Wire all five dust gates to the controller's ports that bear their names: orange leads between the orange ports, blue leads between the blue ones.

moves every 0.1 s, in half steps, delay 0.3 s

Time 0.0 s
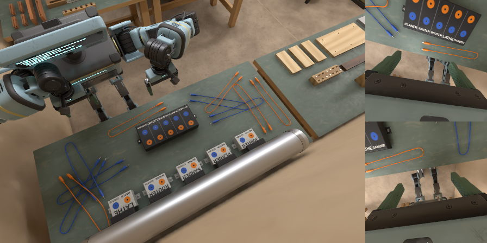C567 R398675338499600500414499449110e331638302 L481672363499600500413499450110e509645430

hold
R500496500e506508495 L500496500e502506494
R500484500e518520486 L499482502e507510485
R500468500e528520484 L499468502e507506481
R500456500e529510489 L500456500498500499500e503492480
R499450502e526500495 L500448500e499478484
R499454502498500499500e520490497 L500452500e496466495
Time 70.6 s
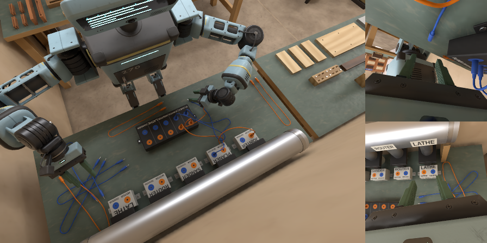C567 R422665265537579451420500440046e333643321 L516717380431561538451500413045e585661427

L498550499500498500500
L499550502
L499542502
L500526500
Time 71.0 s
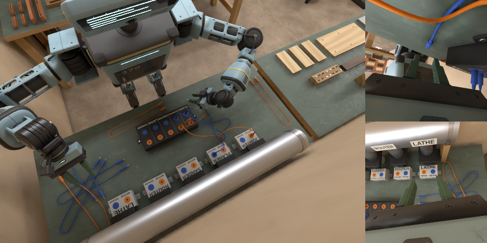C567 R422665265537579451420500440046e333644321 L516724380431561538452500413031e585662425

L500514500500500500497
hold
L502504501501500498472
hold
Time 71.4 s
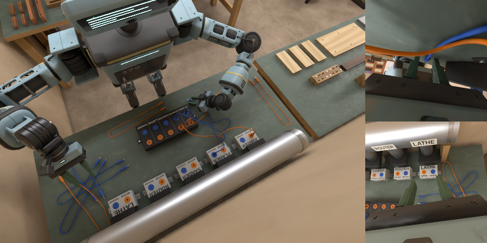C567 R422665265537579451420500440046e333644321 L516731380430561538452500412030e584666424

hold
hold
hold
hold
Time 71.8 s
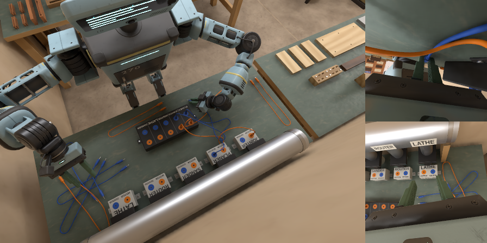C567 R422665265537579451420500440046e333644321 L516731379430561538452499412011e584667424

L502494504
L502480504
L500456500
L498438499498500499500
L502426494496500499500e507462510
L511420486491502495500
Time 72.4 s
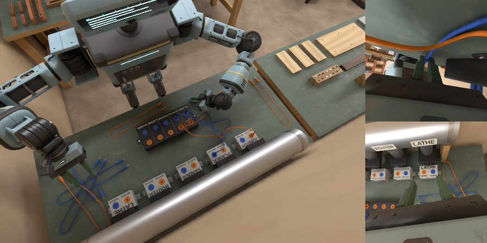C567 R422665265537579451420500440046e333644321 L516728380431561538452500412011e584666424

L529426469479506488500
L548436451466508482500
L568448431452512473500
L584458414441518465500
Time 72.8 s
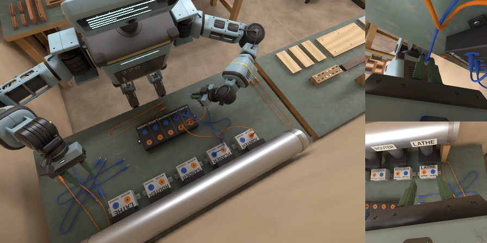C567 R422665265537579451420500440046e333644321 L518712378433566535451497413011e585658427

L593462405439520461500e500464500
L599464402440522456500e500468500
L601470401443522453500e498476493
L603476400444522452500e498486493
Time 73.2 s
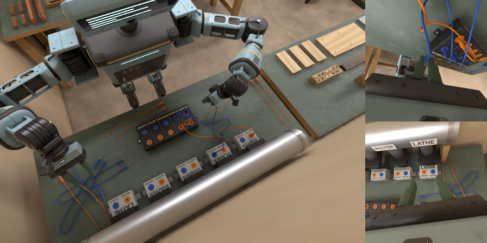C567 R422665265537579451420500440046e333644321 L533701362453587512439477424011e586651429

L604480398446524448500e500494497
L604488401449524445500e499500494
L598500409453522446500e499506494
L588510419459518448500
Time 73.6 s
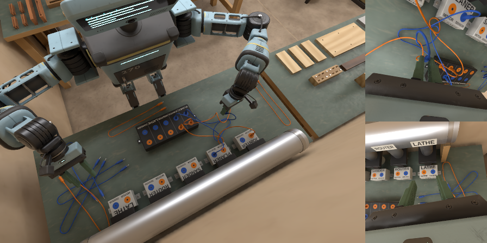C567 R422665265537579451420500440046e333644321 L555694341484596477420474446011e586645428

L568534439471514460500
L545554459479510471500
L523566480489506484500
L508568493496502495500
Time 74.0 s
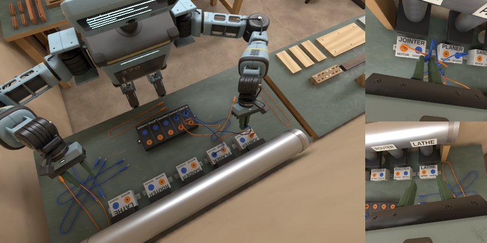C567 R422665265537579451420500440046e333644321 L575695322514584448407494464011e586646427

L500554500
L499536502
L499518502
hold
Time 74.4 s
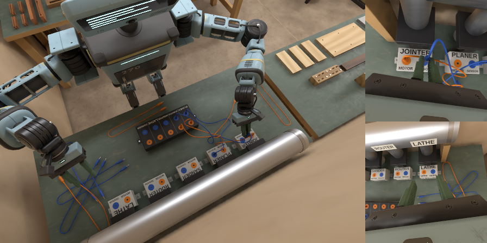C567 R422665265537579451420500440046e333644321 L580709318521579442405501468011e586654425

hold
hold
L501506498
L502512497e500498497
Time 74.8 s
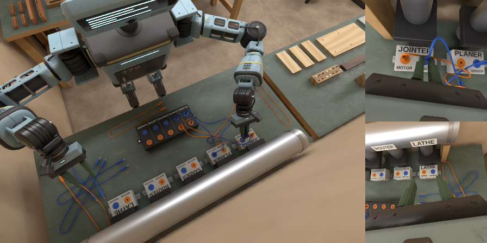C567 R422665265537579451420500440046e333644321 L580711318521579442405501467011e586654425

L502518497499500502500e500498497
L502518497
L501518498
L500516500
L500514500
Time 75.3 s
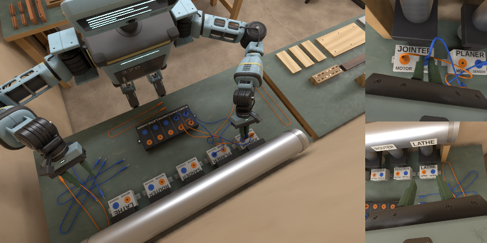C567 R422665265537579451420500440046e333644321 L580713318520579442405500467011e585654424

L499512502
L499510502
hold
hold
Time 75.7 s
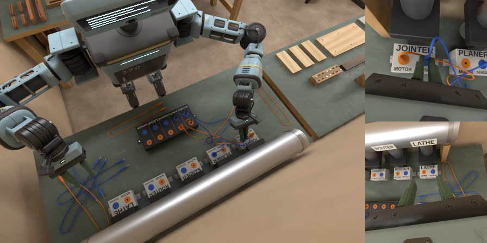C567 R422665265537579451420500440046e333644321 L581716318520579442405500467011e585656424

hold
L500512500
L499520502
L499528502
L499532502
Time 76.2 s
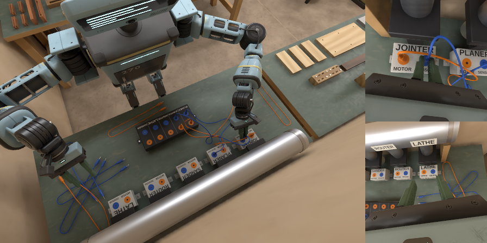C567 R422665265537579451420500440046e333644321 L581717318520578441406500467011e585656424

hold
L499520502
L499510502
L499500502
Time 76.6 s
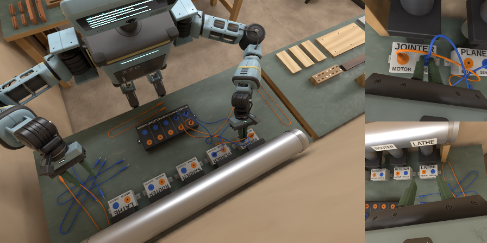C567 R422665265537579451420500440046e333644321 L581719318521577440406500467011e585657424

L499498502
hold
hold
hold
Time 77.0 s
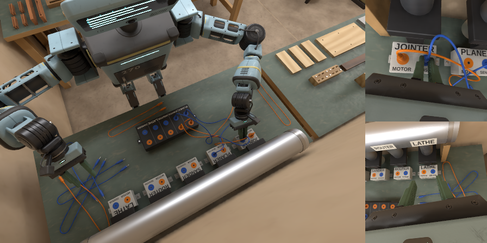C567 R422665265537579451420500440046e333644321 L581719318520578441406500467011e585657424

L498498499502500501515
L498500499500500500516
L500500500500500500500
hold
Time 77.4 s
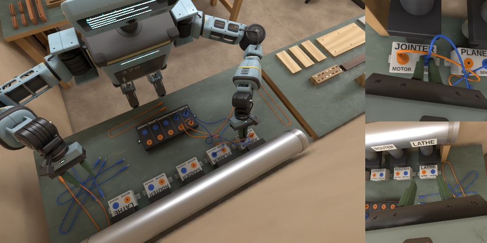C567 R422665265537579451420500440046e333644321 L581719318520579442406500467011e585657424

L498492506
L496482512
L494460518
L494442524503500500504
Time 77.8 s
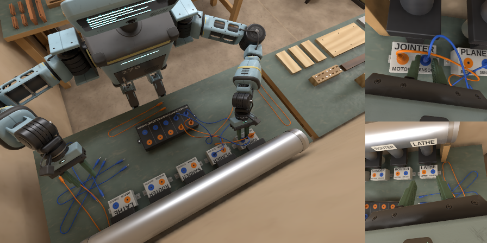C567 R422665265537579451420500440046e333644321 L581718318520579442405500467027e585657424

L497428530511502496500
L501428541523506493506e501456508
L504446561544512489500
L508470582565518485507
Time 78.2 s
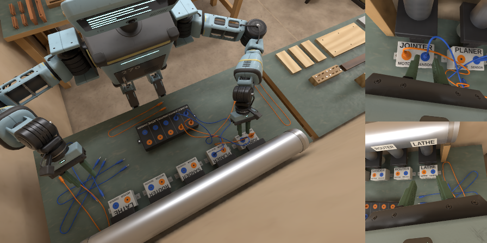C567 R422665265537579451420500440046e333644321 L579709322520580443405501468031e586654428

L509498600579522486500
L510516611585524488503
L509532616587526492500e493486464
L508538615589526496500
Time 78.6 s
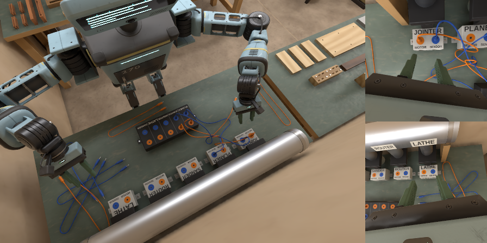C567 R422665265537579451420500440046e333643321 L580699337524593473404519482043e586645428

L506542613590524501500e490502454
L502542608589522506500e486502446
L502540592579518508500e484502445
L504538574567514509500e483506447
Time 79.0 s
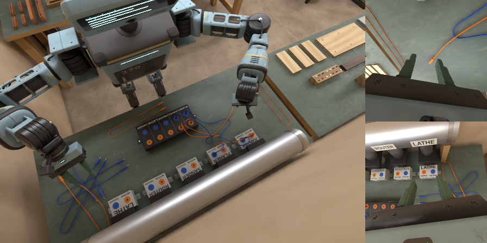C567 R422665265537579451420500440046e333644321 L582706361528592529404524516046e585643421

L502532550546508505500
L500520526525504504500
L499514512510502503500
L500504503
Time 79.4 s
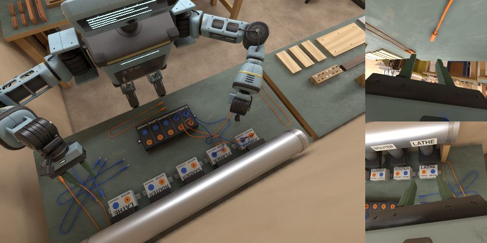C567 R422665265537579451420500440046e333644321 L582714380530566569407504537046e582643411

hold
hold
L500512500500500500494
L500526500501500498484
L500542500
